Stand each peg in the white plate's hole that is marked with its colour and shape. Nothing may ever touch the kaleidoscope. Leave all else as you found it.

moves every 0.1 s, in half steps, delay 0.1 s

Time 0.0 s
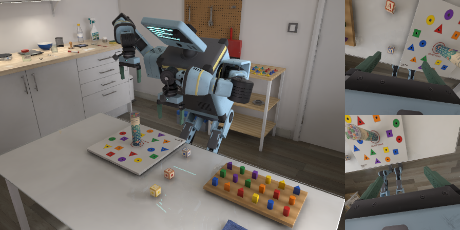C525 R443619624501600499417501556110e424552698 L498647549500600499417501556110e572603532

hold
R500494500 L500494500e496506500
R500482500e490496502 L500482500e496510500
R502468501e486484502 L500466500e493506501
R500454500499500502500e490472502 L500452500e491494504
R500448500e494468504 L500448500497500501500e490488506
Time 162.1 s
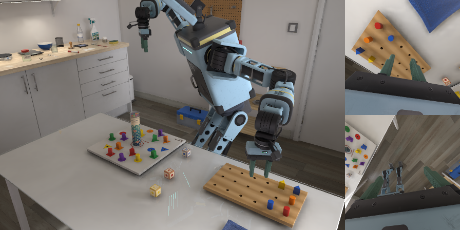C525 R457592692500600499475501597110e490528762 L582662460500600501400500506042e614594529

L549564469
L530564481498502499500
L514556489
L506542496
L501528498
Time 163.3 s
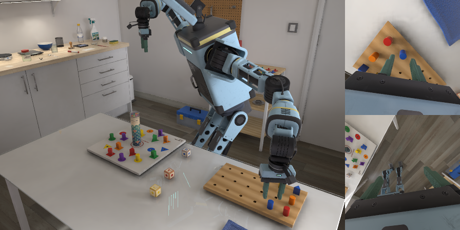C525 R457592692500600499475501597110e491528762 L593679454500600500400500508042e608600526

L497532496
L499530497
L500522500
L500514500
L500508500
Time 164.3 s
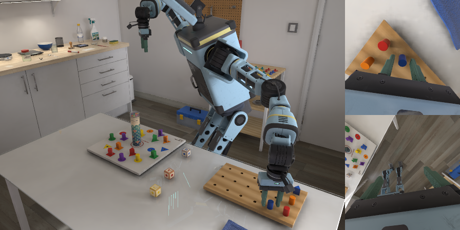C525 R457592692500600499475501597110e491528762 L592688454500600500400500507034e604604524

hold
hold
hold
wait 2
L500478500
L499456502
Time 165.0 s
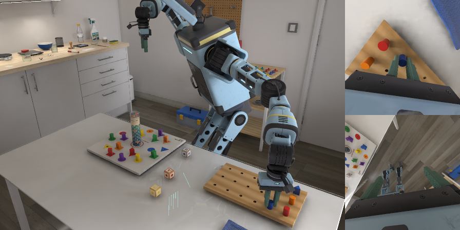C525 R457592692500600499475501597110e491528762 L592687454500600500400500507020e604604524

L489440513500504500500
L474434525500510500500e538474519
L454438542500516500500e541480525
Re500498500 L436450557502522501500e535484524
L424468567502526501500e526488520
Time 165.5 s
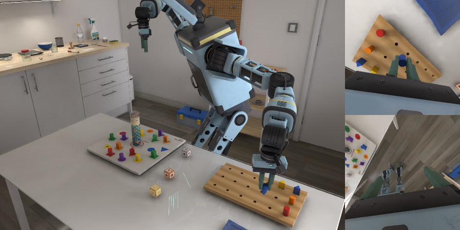C525 R457591692500600499475501597110e490527762 L585671461500600499401500516020e613598529

L420486572502530501500e516492513
L419494573502530501500e508496506
L418498575500532500500e502496501
L418502575500532500500e496496496
L416502574502534501500e485494486
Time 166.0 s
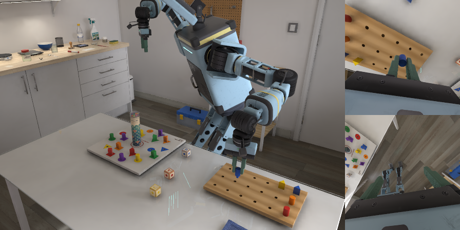C525 R457592692500600499475501597110e491528762 L563668480500600499410501543020e617595532

L417500572502534501500e479496483
Re500502500 L417500572500536500500e473496478
L419500573501536498500e466500474
L417494572502536501500
L421502572502536501500
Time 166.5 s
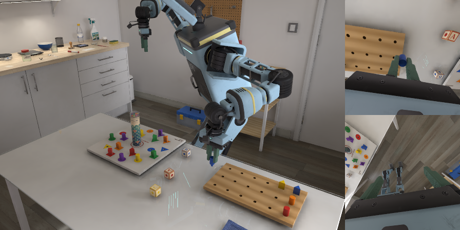C525 R457591692500600499475501597110e491528762 L540668499500600500428501569020e611594527

L418500571500536500500
L420500572500534500500
L420500572500534500500
L417498572500536500500
L417500572500536500500
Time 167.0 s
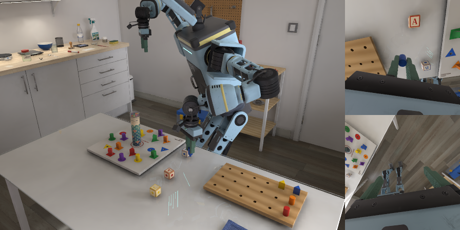C525 R457592692500600499475501597110e491528762 L518668519500600500455501589020e594590517

L420500572502534501500
L420498572502532501500e392482479
L418498571500530500500e383476488
L416498570499530502500
L420502572500528500500
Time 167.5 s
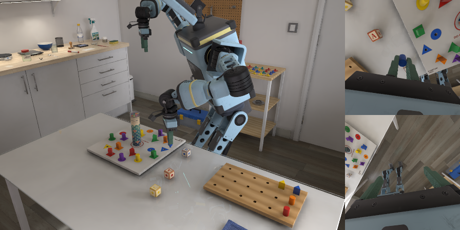C525 R457592692500600499475501597110e491528762 L495668538501600500484500599020e565585510

L420500570500526500500
L427504566500524500500
L435512559501520503500
L449520544501512503500e430500523
L464526531
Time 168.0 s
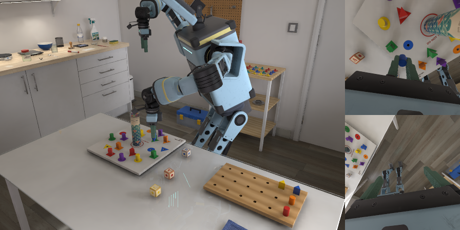C525 R457592692500600499475501597110e491528762 L476670556500600500506500600020e536584514

L481526515
L494522504500500500500
L500512500
L500504500
hold
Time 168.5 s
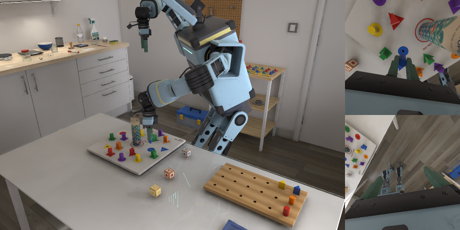C525 R457592692500600499475501597110e491528762 L472676559500600500507500600020e528585517

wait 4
L501520503
L502540505
L503546504
L500538500
L500528500
